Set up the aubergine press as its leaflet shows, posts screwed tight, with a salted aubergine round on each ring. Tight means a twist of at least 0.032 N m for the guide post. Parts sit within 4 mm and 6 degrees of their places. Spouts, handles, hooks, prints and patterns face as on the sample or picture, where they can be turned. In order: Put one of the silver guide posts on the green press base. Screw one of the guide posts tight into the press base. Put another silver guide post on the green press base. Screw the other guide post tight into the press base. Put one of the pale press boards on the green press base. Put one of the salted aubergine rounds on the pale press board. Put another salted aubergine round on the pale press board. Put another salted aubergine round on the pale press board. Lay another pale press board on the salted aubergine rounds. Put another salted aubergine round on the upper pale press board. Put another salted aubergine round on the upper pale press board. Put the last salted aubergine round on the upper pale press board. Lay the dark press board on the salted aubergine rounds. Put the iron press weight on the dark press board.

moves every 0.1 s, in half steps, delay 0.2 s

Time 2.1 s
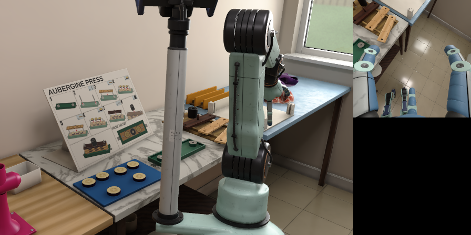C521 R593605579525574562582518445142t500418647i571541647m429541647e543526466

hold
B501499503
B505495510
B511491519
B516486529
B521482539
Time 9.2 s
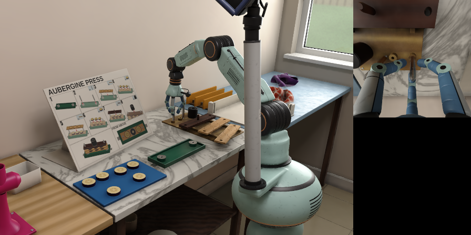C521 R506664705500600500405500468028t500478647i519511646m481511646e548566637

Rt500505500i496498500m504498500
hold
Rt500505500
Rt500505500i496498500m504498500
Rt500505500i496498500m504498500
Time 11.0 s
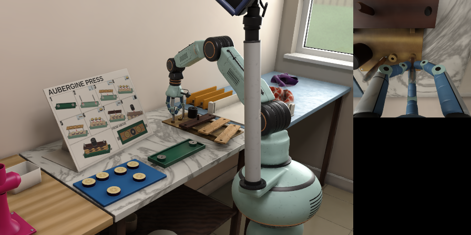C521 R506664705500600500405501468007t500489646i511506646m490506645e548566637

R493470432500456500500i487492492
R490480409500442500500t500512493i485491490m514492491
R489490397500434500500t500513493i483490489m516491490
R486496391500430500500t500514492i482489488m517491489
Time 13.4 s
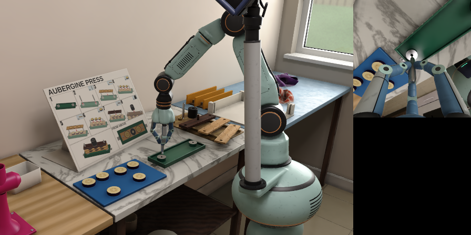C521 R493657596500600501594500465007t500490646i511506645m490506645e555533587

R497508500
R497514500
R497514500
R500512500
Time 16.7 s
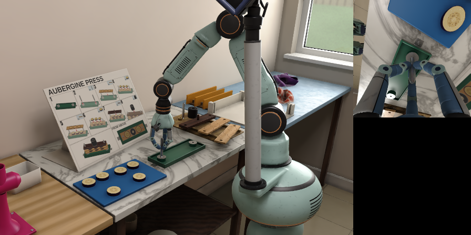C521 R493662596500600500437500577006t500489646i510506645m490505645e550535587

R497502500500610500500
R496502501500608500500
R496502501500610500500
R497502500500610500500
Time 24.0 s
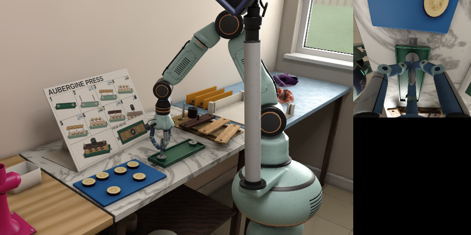C521 R493663596501600501472500596007t500488645i510506645m490505646e550535588

R497498500500608500500
R497498500498610501500
R497498500501610502500
R497498500501610502500
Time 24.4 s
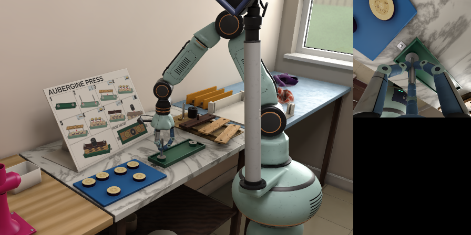C521 R493663596501600501552499585007t500489645i510506646m490505646e550535587

R497498500500602500500
R498498501500562500500
hold
hold
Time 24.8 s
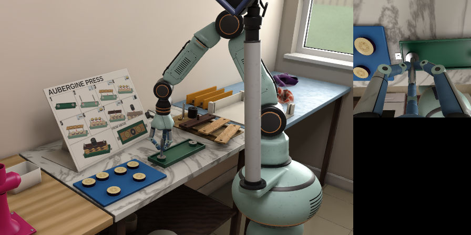C521 R493663596500600500598500520007t500489645i510506646m490505646e550535588

R498498501500500500500
hold
Rt500509495i486493492m514492491
Rt500503499i495497498m505497498
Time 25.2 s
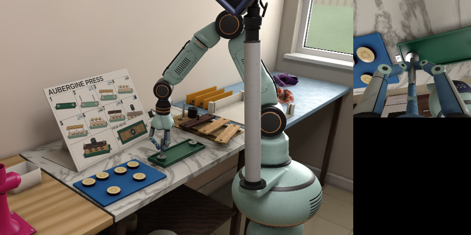C521 R493663596500600500599500510007t500489645i510506646m490505646e550535588

Rt500499500i501500500m499500500
Rt500497500i503501500m497501500
Ri502501499m498501499
hold
hold
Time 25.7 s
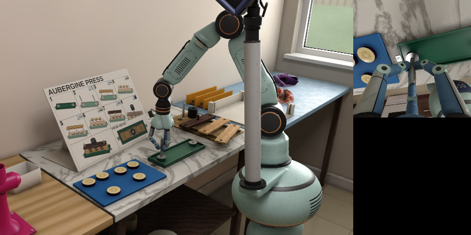C521 R493663596500600500599500510012t500487645i512507646m488507646e550535588

hold
R500500500500492500500
R500500500500454500500
R500500500500412500500
R500500500500394500500
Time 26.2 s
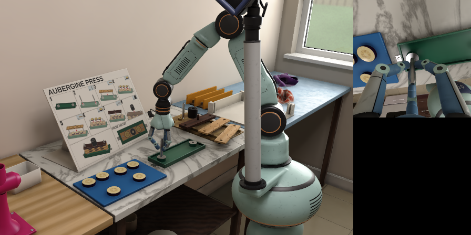C521 R493663596500600500599500517013t500486645i513507645m487507646e550535588

R500500500500390500500
R500500500500390500500
R500500500500390500500
R500500500500392500500
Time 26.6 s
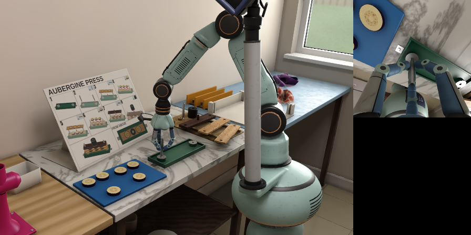C521 R493663596500600501556499583014t500486645i513507645m487507646e550535587

R500500500500390500500
R500500500500390500500
R500500500499390498500
R500500500499390498500
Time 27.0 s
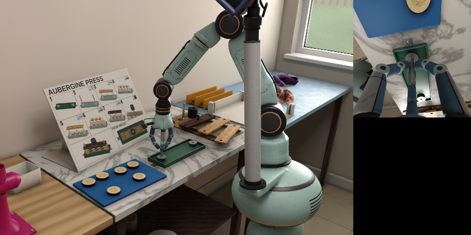C521 R493663596500600501477499597014t500486645i513507645m487507646e550535587

R500500500500390500500
R500500500500390500500
R500500500500392500500
R500500500500392500500
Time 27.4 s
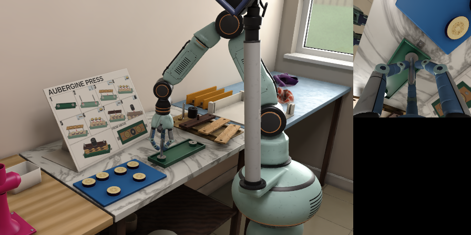C521 R493663596500600501412500548014t500485645i513507645m487507645e550535587

R500500500499390498500
R500500500499390498500
R498500501500392500500
R500500500500390500500
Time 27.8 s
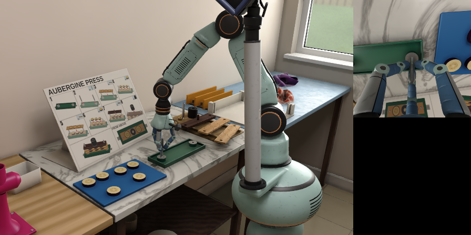C521 R493663596500600500406501467014t500485645i513507645m487507645e550535587

R500500500500392500500
R500500500500390500500
R500500500500390500500t500499501i501501501m499501501
R500500500500392500500i502501501m498501501
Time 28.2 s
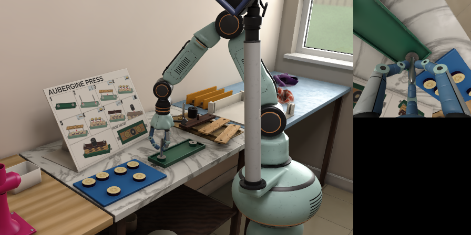C521 R493663596500600501461501408014t500485645i513507645m487507645e550535587

R500500500500392500500
R500500500500390500500t500499500m499501500
R500500500500390500500t500504500i496498500m504498500
R500500500500390500500i496498500
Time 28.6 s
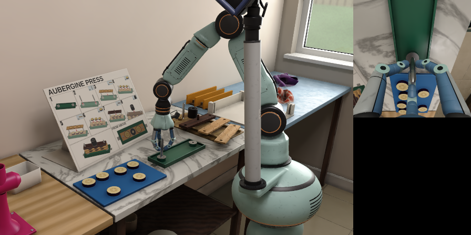C521 R493663596500600501542501409017t500484646i514508646m486508646e550535587

R500500500500400500500i496498500
R500500500500438500500t500500501i499499500m501500500
R500500500500486500500t500504498i492495496m507496496
R500500500500542500500t500510494i485491490m515492491
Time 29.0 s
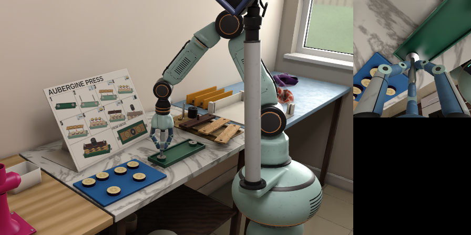C521 R493663596500600501593500463011t500488646i512507647m488506647e550535587

R500500500500588500500t500514491i481488486m519489487
R500500500500608500500t500513492i481489487m518490488
R500500500500610500500i482490488
R500498500500608500500t500512493
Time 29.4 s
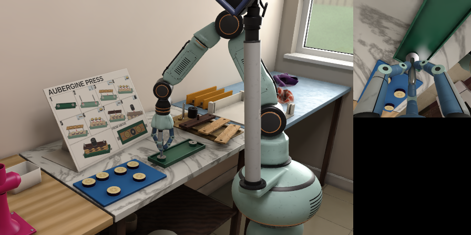C521 R493663596500600501571500429007t500489645i510506646m490505645e550535587

R499498498500610500500
R499498498500610500500
R500498500500610500500
R500498500500608500500
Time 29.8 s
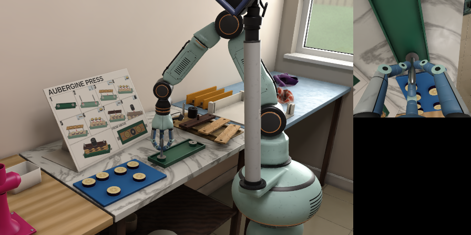C521 R493663596500600500495500400007t500489645i511505646m490505645e550535588

R499498498500608500500
R499498498500610500500
R499498498500610500500
R499498498500610500500
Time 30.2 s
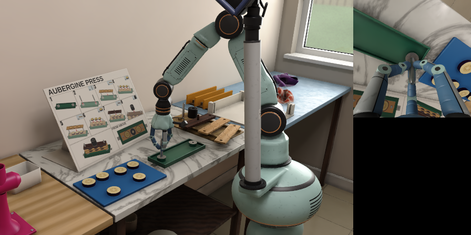C521 R493663596500600500423500436007t500488645i510505646m490504645e550535588

R497498500500610500500
R497498500500610500500
R499498498500610500500
R499498498500610500500
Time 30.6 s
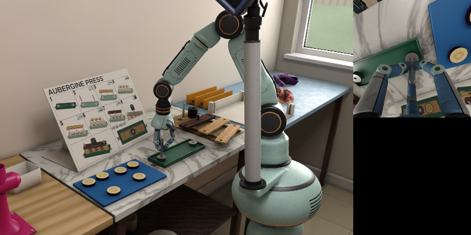C521 R493663596500600500401500515007t500488645i510505645m490504645e550535588

R497498500500610500500
R497498500500610500500
R497498500500608500500
R497498500500610500500
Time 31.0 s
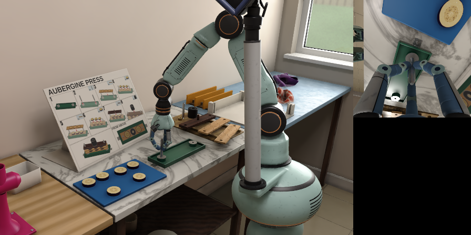C521 R493663596500600500445500583007t500488645i510505645m490504645e550535588

R497498500503610500500
R497498500503608500500
R497498500500608500500
R497498500498608501500
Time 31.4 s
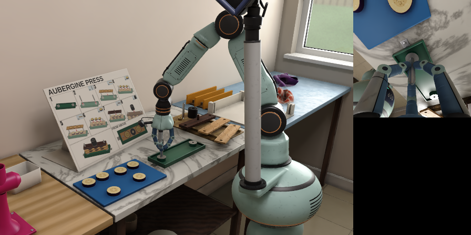C521 R493663596501600501525499597007t500489645i510506645m490504645e550535588

R497498500501610502500
R497498500501610502500
R497498500500602500500
R498498501500564500500
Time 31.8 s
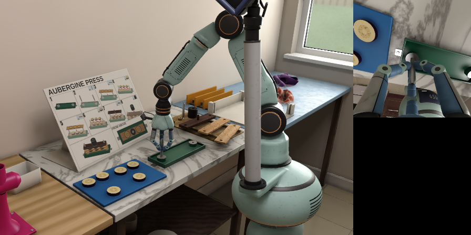C521 R493663596500600501588499547007t500489645i510506646m490505645e550535588

hold
hold
R498498501500500500500
hold
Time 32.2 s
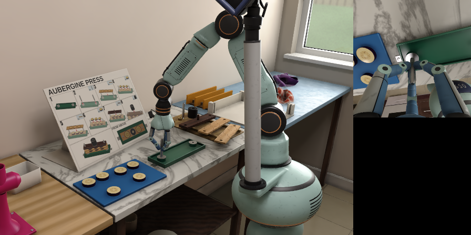C521 R493663596500600501600500510007t500489645i510506646m490505645e550535588

Rt500509496i486493492m514493492
Rt500503499i495497498m505498498
Rt500499500i501500500m499500500
Rt500497500i503501500m497501500
Rm498501499
hold
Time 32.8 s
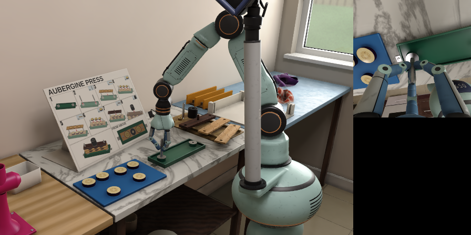C521 R493663596500600501600500509009t500488645i511507646m489506646e550535588

hold
hold
R500500500500492500500
R500500500500454500500
R500500500500412500500
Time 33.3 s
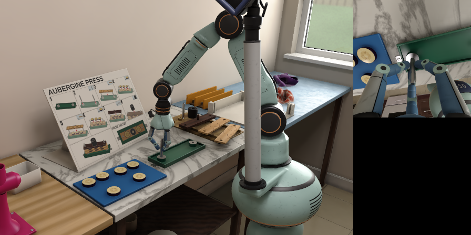C521 R493663596500600501600500510013t500486645i513507646m487507645e550535588

R500500500500394500500
R500500500500392500500
R500500500500392500500
R500500500500390500500
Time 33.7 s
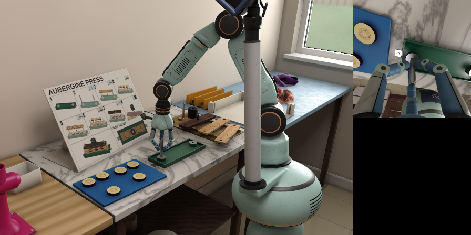C521 R493663596500600501579499561014t500486645i513507646m487507645e550535588

R500500500500390500500
R500500500499390498500
R500500500499390498500
R500500500500390500500
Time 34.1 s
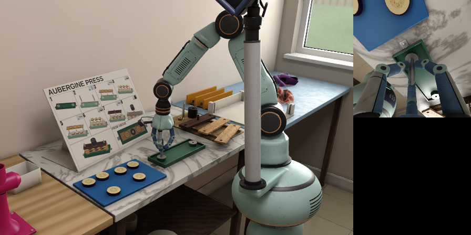C521 R493663596500600501508499600014t500486645i513507646m487507645e550535587

R500500500500390500500t500499500i501501500m499501501
R500500500500390500500
R500500500500392500500
R500500500500390500500
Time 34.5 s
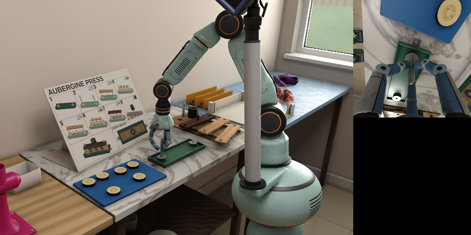C521 R493663596500600501431499573014t500485645i513507646m486507645e550535587

R500500500499392498500t500499500i501501500m499501500
R500500500499390498500t500499501
R500500500500390500500t500498501
R500500500500390500500
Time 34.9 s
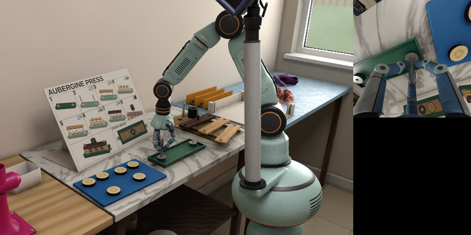C521 R493663596500600501400500498016t500485645i514508646m486508646e550535588

R500500500500392500500
R500500500500390500500
R500500500500392500500t500499500
R500500500500392500500
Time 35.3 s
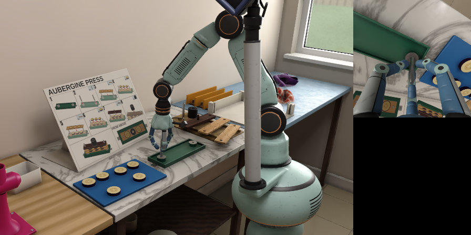C521 R493663596500600501435501424019t500483646i515509646m485508646e550535588

R500500500500392500500
R500500500500392500500
R500500500500392500500
R500500500500388500500t500504500i497498500m504498500
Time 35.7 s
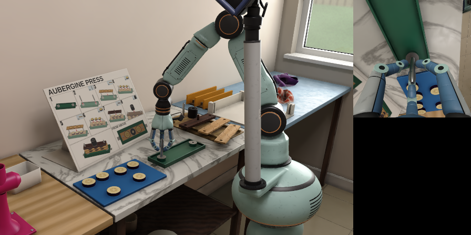C521 R493663596500600501512501401019t500482646i515509646m485508646e550535588

R500500500500388500500
R500500500500398500500t500504500
R500500500500438500500t500504500i497498500m504498500
R500500500500486500500t500504500i496498500
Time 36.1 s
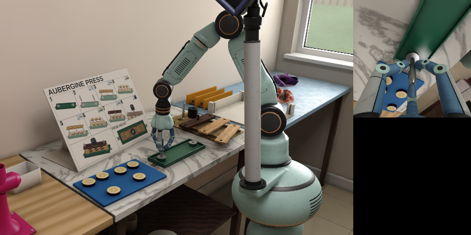C521 R493663596500600501582500443014t500485646i513508646m487507646e550535588

R500500500500544500500t500499500i499500500m501500500
R500500500500588500500t500505497i493496495m508496495
R500502500500606500500t500511493i485492490m515492490
R500502500500608500500t500515492i481489487m519489487
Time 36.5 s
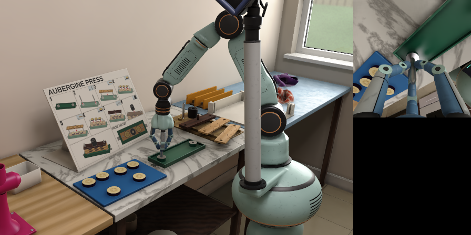C521 R493663596500600501589500454010t500488647i512507647m489506647e550535587

R500498500500610500500
R500498500500610500500t500513493
R500498500500610500500i482491489
R500498500500610500500
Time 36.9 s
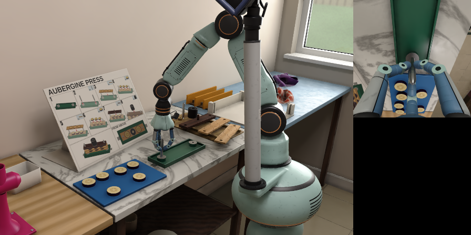C521 R493663596500600500526500404007t500489645i511505645m491505645e550535588

R499498498500610500500m517491489
R499498498500610500500
R499498498500608500500
R499498498500610500500
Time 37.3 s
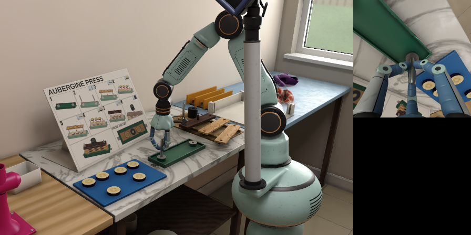C521 R493664597500600500446500416007t500489645i511505645m491505645e550535588

R499498498500610500500
R497498500500610500500
R497498500500608500500
R497498500500608500500
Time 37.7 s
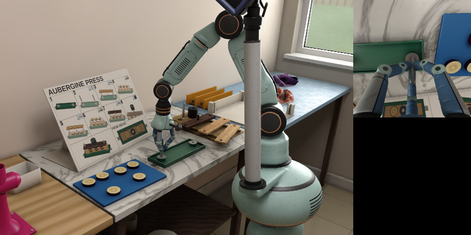C521 R493664597500600501401500484007t500489645i511505645m490505645e550535588

R497498500500610500500
R497498500501610502500
R497498500501610502500
R497498500500608500500
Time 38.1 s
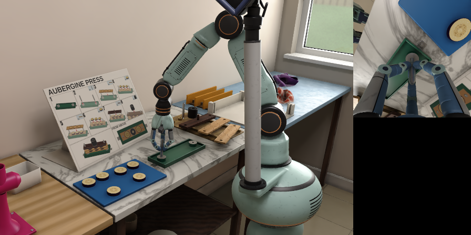C521 R493664596501600500421500562007t500489645i511505645m490505645e550535588

R497498500500608500500
R497498500501610502500
R497498500501610502500
R497498500500608500500
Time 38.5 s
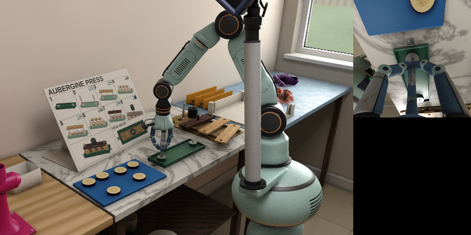C521 R493664596501600501493499600007t500489645i510505645m490505646e550535588

R497498502500608500500
R498498501501608502500
R498498501501608502500i482492489m519491488
R498500501500602500500
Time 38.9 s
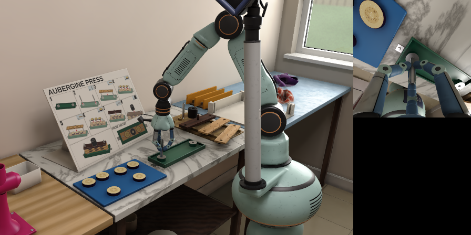C521 R493664596501600500570499572007t500489645i510506645m490505646e549535588

R498498501500564500500
R498498501500522500500
hold
hold
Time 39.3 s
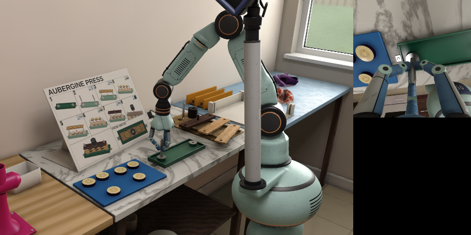C521 R493664596500600501599500512007t500489645i510506645m490505646e550535588

Rt500510495i486493492m514493491
Rt500503499i495498498m505497498
Rt500499500i501500500m499500500
Rt500497500i503501500m498501500
Rt500497499i503501499m498501499
